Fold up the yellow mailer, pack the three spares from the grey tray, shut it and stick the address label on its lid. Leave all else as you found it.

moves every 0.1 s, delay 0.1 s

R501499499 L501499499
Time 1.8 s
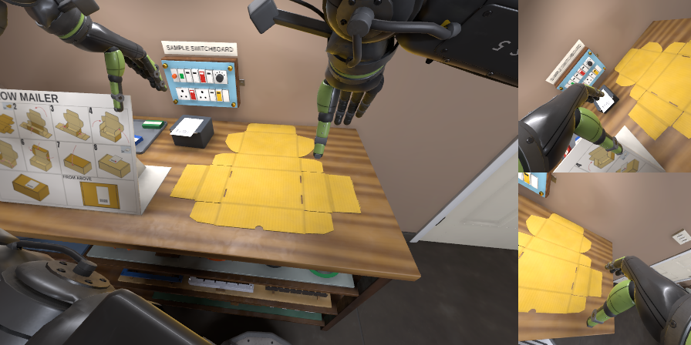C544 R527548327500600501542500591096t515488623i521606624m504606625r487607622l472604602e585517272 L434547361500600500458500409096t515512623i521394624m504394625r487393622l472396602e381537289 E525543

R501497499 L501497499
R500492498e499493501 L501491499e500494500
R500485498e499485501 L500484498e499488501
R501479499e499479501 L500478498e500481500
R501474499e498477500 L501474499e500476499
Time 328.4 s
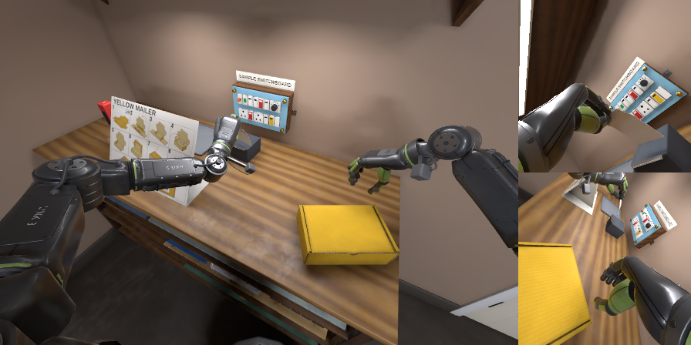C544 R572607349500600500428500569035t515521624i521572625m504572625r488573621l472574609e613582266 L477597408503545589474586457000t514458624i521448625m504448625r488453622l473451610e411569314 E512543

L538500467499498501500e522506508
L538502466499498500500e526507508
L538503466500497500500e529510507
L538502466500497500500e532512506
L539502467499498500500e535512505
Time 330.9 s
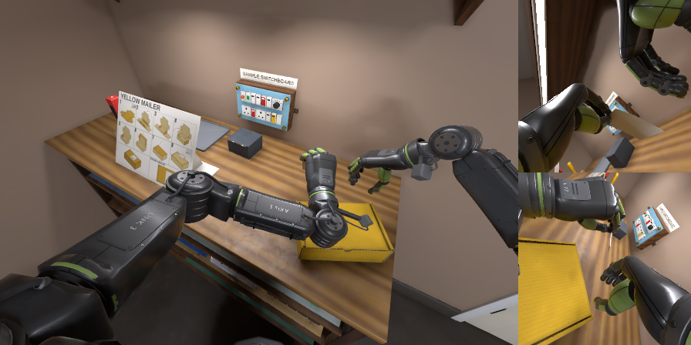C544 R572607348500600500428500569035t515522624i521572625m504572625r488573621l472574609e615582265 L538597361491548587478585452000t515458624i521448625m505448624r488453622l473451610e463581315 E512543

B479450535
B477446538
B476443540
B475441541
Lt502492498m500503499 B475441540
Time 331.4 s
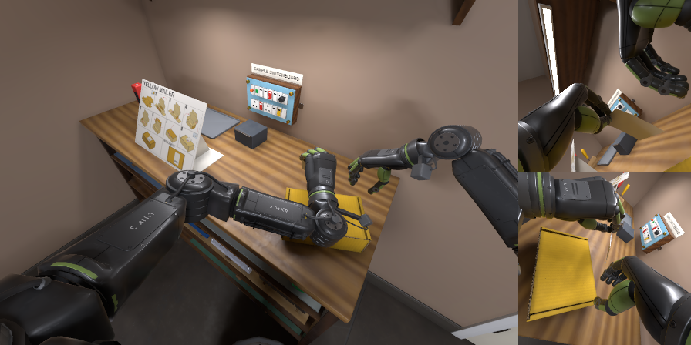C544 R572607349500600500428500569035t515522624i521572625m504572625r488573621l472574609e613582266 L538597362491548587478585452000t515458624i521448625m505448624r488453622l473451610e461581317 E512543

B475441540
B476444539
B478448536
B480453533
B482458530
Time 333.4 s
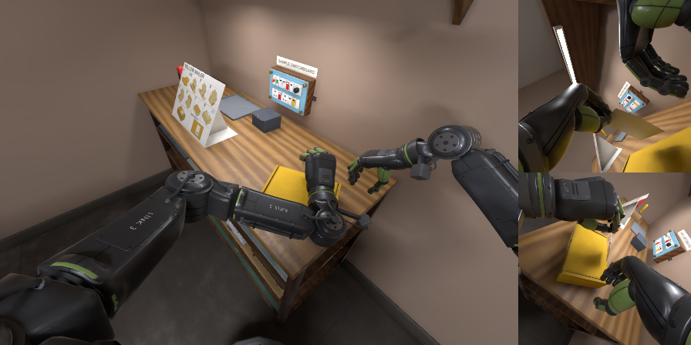C544 R571607349500600500428500569035t515521624i521572625m504572625r488573621l472574609e612582267 L537597362491548587478585452000t515458624i521448625m504449624r488453622l473451610e461581317 E512543

L501519500498488495500e522521485
L499519496499491497500e515524485
R499499500 L496513492500497499500e502521489
R495500507500497500500 L494510491e496519491
R491501515500493500500 L493510491e496516492
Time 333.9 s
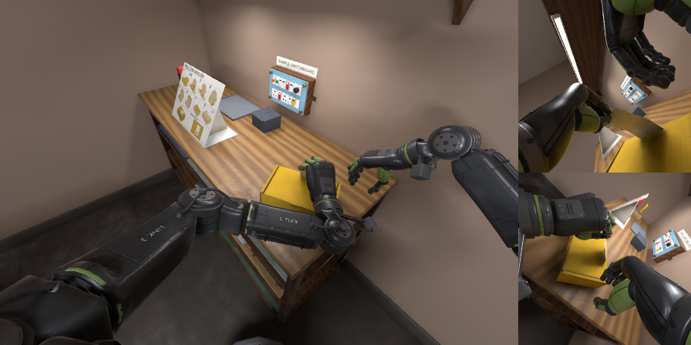C544 R571607349500600500428500569035t515521624i521572625m504572625r488573621l472574609e612582267 L537604361483550585488585448000t515458624i521448625m504449624r488453622l473451610e465590312 E512543

R491502518500492500500 L493513489e496516492
R492502518501492499500 L494515488e496519489
R492503517501492499500 L494517487e496522486
R492502517500492500500 L494518488e496521485
R492502518500492500500 L495520491
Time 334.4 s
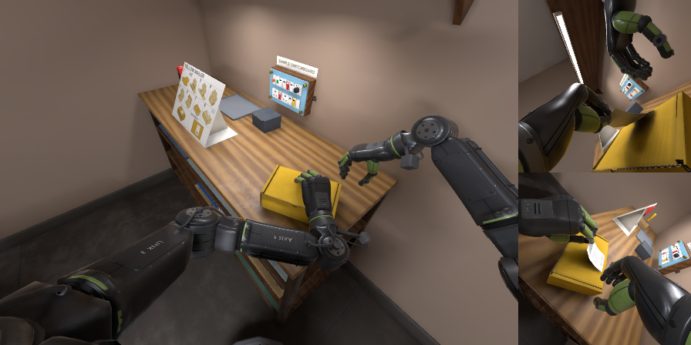C544 R568609358500600500419500558035t515522624i521572625m504572625r488573621l472574609e605581276 L534612355483550585488585448000t515458624i521448625m504449624r488453622l473451610e463600306 E512543

R492501519501493499500 L496520494
R492502518501493499500 L497519496
R492502516500493499500 L497517496
R495501509500495500500 L498510497
hold
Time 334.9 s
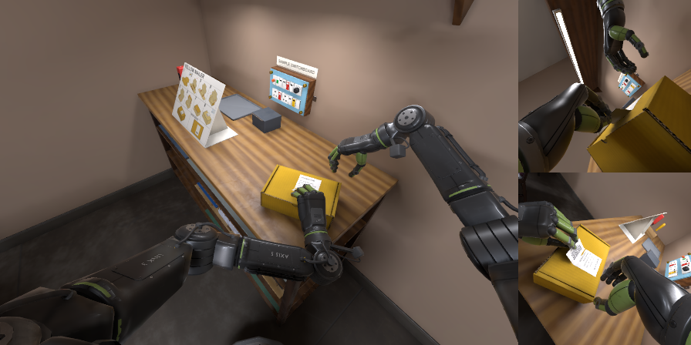C544 R565611368500600500412500547035t515521624i521572625m504572625r488573621l472574609e593576288 L533622352483550585488585448000t515458624i521448625m504449624r488453622l473451610e462607301 E512543

R499498499 L499499500
Lt501495498i500505499m500501499
hold
hold
Lt500496499i499504499m500499501
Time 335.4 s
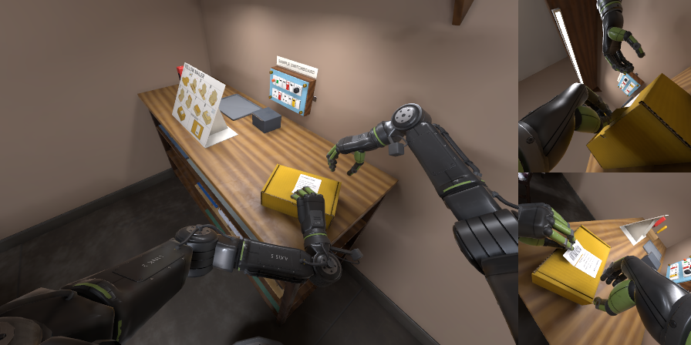C544 R564611369500600500410500544035t515522624i521572625m504572625r488573621l472574609e592575289 L533624351483550585488585448000t515459624i521448626m504449624r488453622l473451610e462607301 E512543

Lt500496499i499503499
hold
hold
R478502502500500499500
R458507505
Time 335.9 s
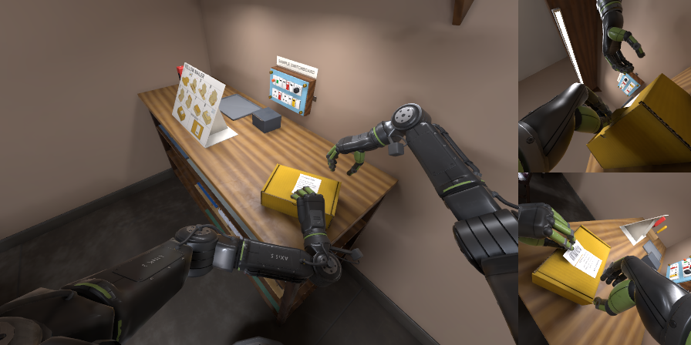C544 R564611370500600500410500544035t515522624i521572625m504572625r488573621l472574609e592575289 L533624351484550585488585448000t515460624i521449626m504449625r488453622l473451610e462607301 E512543

R451513506
R456517505500500499500
R468520502
R481520500
R492518499500500500500
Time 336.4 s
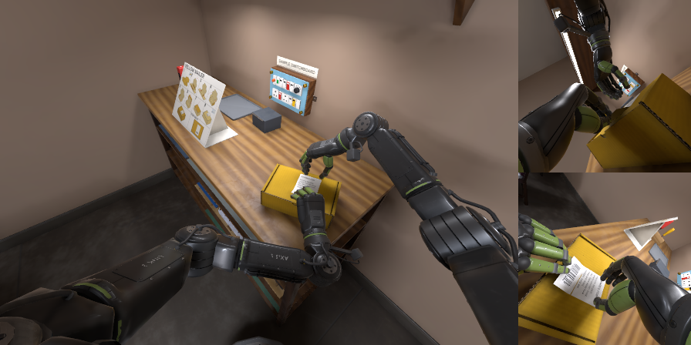C544 R543619372502600499410502544035t515522624i521572625m504572625r488573621l472574609e582579292 L533624351484550585488585448000t515460624i521448626m504449625r488453622l473451610e463607301 E512543

R497513499
R499511499
R499510499
R500510498
Rt499501500i500501500 Lt500494498i500505498m500501500
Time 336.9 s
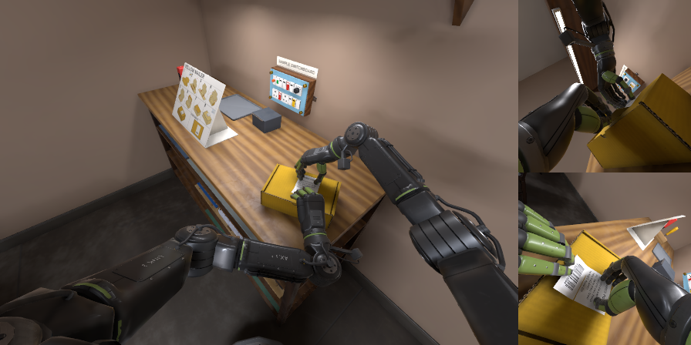C544 R541625373501600500410501544035t516521624i521571625m504571625r488573621l472574609e579582293 L533624352483550585488585448000t515460625i521448626m504449625r488453622l473451610e462607301 E512543

Rm500501500 Lt500495499i500504499
Rt499502500
R501511498m500502501 Lt500497499i499503499
R501512498 L500498501t500499499i500501499
R500514498 L500496501t500501500i500499500m500499500r500499500l500499500
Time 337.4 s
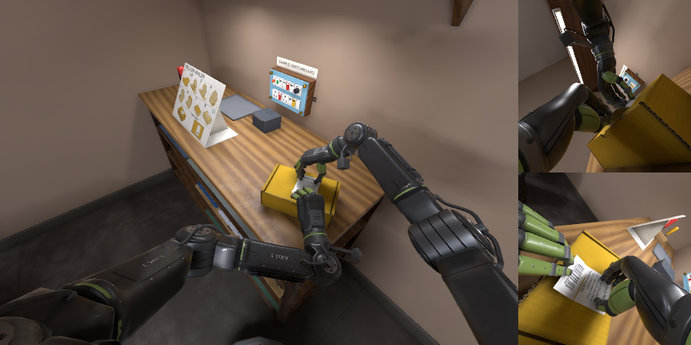C543 R541625374502600500410502544036t515521624i521571625m504571625r488573621l472574609e579582294 L533624352483550585488585448000t515460625i521448626m504449625r488453622l473451610e463607302 E512543

Rt499503500i500502501 L500495501t500503500i500496500m500496500r500496500l500496500
L500495501t500505500i500494500m500494500r500494500l499495500
L500495502t500513499i500487500m500489500r500487500l499485500
Rm499503501 L500496501t500513499m500490501r500490500l500489500
Rt498504500 L500497500t501511499i500493500r500492500
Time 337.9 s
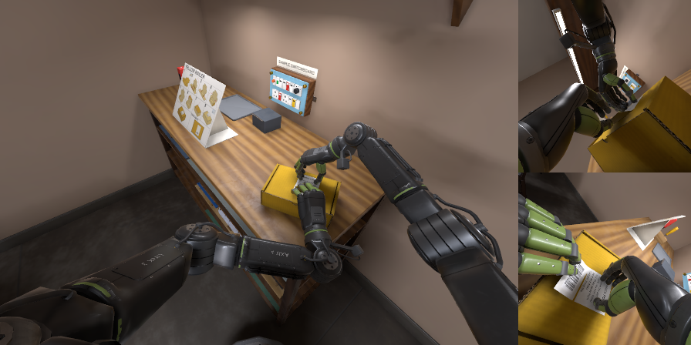C543 R540625374502600500410501544036t516520624i521571625m504571625r488573621l472574609e578582294 L533622353483550585488585448009t514466625i521442626m504443625r488446621l472444610e463606303 E512543

L500498498t501505499m500497500r500493500l500494500
Rt498505500i500504500 Lt500498501
Rm500503501 L498500499t500495501l500497500
hold
Rt498505500
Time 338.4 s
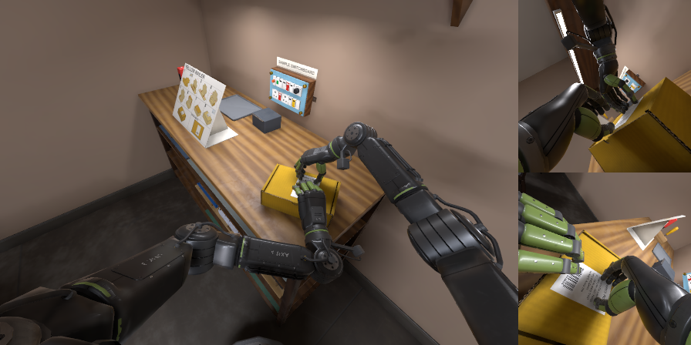C543 R541625374502600500410502544037t515521624i521573625m503572625r488573621l472574609e578582294 L533622353484550585488585448023t515473625i521435626m504436625r488435621l472433610e463606303 E512543

L499500500
Ri501501501m501502502
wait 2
Rt498506499i500501500
Rt497506499m500503501
Ri500501500 L499500502
Ri499500500
hold
Rt497507499i500499500
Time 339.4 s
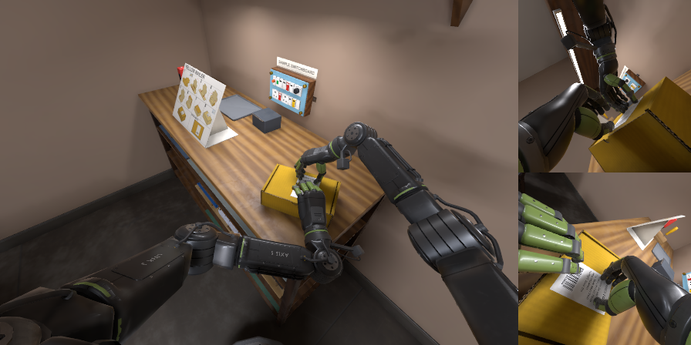C543 R541625374502600500410501544037t515521625i521573626m504572625r488573621l472574609e578582294 L533622353483550585488585448021t515471625i521435626m504436625r488434621l472433610e462606303 E512543

L499500501
hold
L498500500
L497500497
Ri500498500 L497500495
L497499495e497505497
Rt497508498 L497499496e497506496
L497499496e497505496
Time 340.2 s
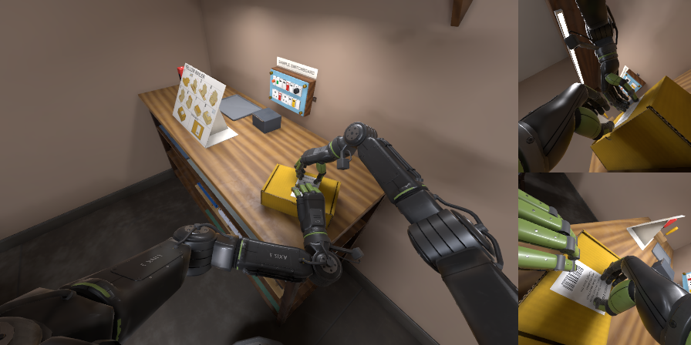C543 R541625374502600500410501544037t515521625i521573626m504572625r488573621l472574609e578582294 L532622351483550585488585448021t515471625i521435626m504436625r488434621l473433610e461608302 E512543

Ri500498500 L497499496e497505496
Rt498505499m500504502 L497499495e497505496
Rt499503500m500505502 L497500495e497505496
Rt499502500 L497500496e498504496
Rt499501500m500505502
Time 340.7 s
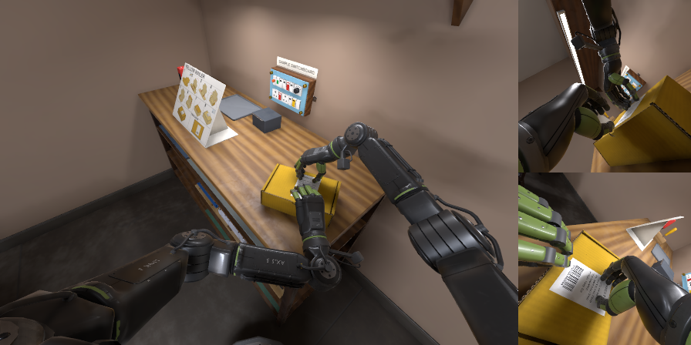C543 R540625374500600501410500544031t513525623i521572625m504571625r488573621l472574609e579582294 L531621348484550585488585448021t515471625i521435626m504436625r488434621l473433610e460610300 E512543

Rt500500501m500506502 L498499500
hold
Rt500499501
Rt501498501 L498500498499503500500
Rt501497501 L493499490499510498500
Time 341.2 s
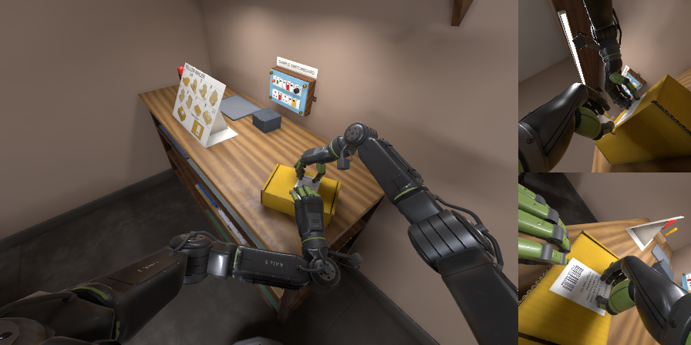C543 R540625374501600501410501544031t513525624i521572626m504571625r488573621l472574609e579582294 L531621347484550585488585448021t515471625i521435626m504436625r488434621l473433610e459611299 E512543

Rm500506502 L488499483499517496500
Rt501496501 L486499481499519496500
Rt502495501 L488503484499516497500
Rt502495501m500507502 L493512490500509498500
Rt502495501i499501500 L498520496e495503496
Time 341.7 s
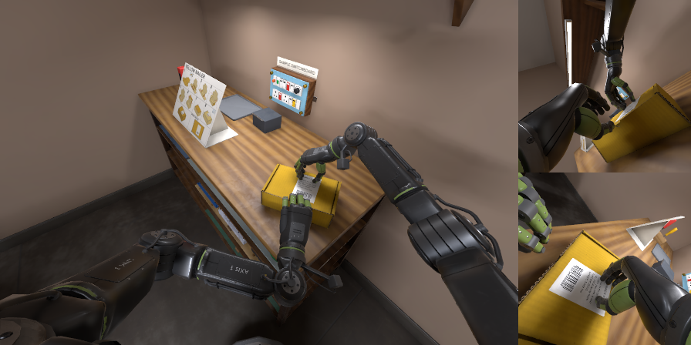C543 R541625374501600501410501544032t514524624i521571625m504571625r488573621l472574609e579582294 L526622339511551585479585451021t515471625i521435626m504436625r488434621l473433610e442611301 E512543

Rt503495501m499507502 L500524498e502505495
Rt503494502 L501521501e503505495
L503515506e504503498
Rt504493502i500502500 L504508509
Rt504492501i501501500 L502503507
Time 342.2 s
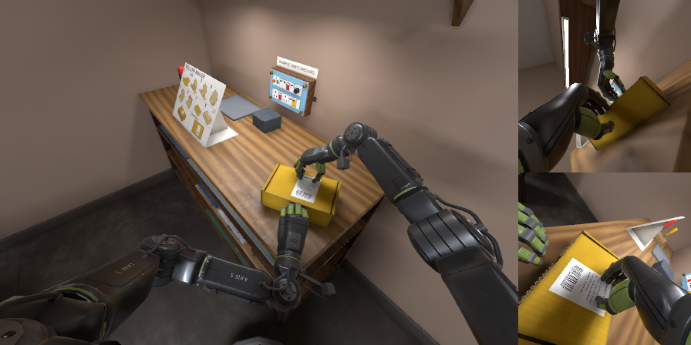C543 R540625374501600501410501544032t514524624i520571625m504573625r488573621l472574609e579582294 L527632339512551585478585452021t515471625i521435626m504436625r488434621l473433610e441613299 E512543

Rt504492501
Rt504491501m500505501
hold
Rt504491501
hold
Rt504490501 L501500499
Rt505490501m500504502
L501499499
